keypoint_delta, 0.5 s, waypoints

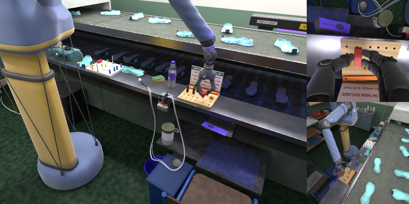R 354 714 1211, 0 100 1, -85 0 52, 17, tips 0 -20 176, 15 20 178, -15 20 177. Base. Camera 1562, 0 55 83, 100 -1 0

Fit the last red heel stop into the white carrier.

R361489569486499507511499492t500508497i500492497m500494498 B500500500
